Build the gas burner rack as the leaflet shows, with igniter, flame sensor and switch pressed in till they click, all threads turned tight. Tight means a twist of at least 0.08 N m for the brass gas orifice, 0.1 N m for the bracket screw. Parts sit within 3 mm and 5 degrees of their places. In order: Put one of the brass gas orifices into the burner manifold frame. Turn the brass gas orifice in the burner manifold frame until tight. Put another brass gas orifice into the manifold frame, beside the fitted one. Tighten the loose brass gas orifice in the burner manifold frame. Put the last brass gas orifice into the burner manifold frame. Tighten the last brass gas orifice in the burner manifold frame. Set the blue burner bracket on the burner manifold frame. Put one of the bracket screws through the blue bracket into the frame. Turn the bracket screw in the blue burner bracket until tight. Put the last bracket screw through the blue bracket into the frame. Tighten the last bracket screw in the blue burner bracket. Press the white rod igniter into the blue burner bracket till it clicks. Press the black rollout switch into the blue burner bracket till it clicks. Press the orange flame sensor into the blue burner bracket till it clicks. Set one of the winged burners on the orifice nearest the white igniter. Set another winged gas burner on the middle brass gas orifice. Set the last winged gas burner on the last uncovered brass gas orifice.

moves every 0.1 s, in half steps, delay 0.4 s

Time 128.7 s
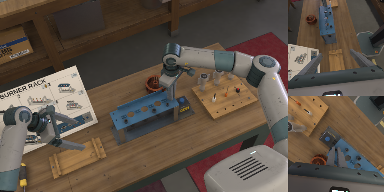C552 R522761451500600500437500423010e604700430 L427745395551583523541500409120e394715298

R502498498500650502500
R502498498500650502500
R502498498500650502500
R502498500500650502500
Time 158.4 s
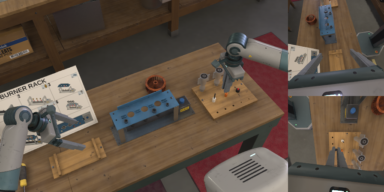C552 R580754455500600500466500594010e658701416 L427745395551583523541500409120e394716299

R338490453500410502500
R338494453500410500500
R339496455500410500500e344488513
R339496455500410502500 Le501498508
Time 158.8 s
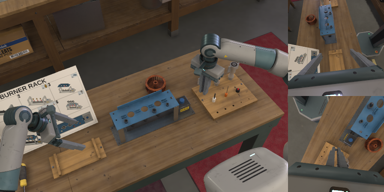C552 R553749447500600500423500564010e637698425 L427745395551583523541500409120e394716299

R339496455500410502500
R338494453500410502500
R340496453500410502500
R341496455500408502500
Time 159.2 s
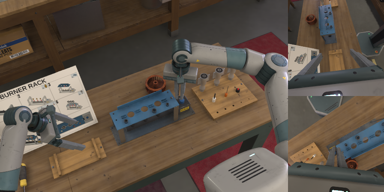C552 R527748440501600500402501518010e612697429 L427745395551583523541500409120e394716299

R341496455502408502500
R341496455502410502500
R345496456502412502500
R362504462501416504500
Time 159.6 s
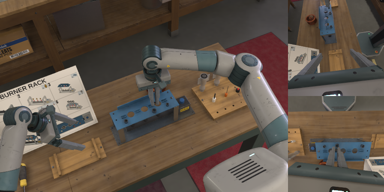C552 R500748433501600499406501467010e586695428 L427745395551583523541500409120e394716299

R385516468501424504500
R426528480503440504500
R460534490502456502500
R486526498502474502500
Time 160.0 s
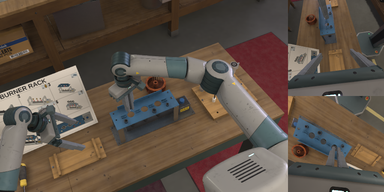C552 R473747426501600499434500425010e560693419 L427745395551583523541500409120e394716299

R498514498
hold
hold
hold
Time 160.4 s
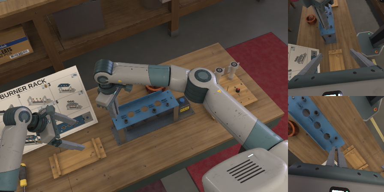C552 R460752422500600500462500407010e545693411 L427745395551583523541500409120e394716299

hold
hold
hold
R506498499
hold
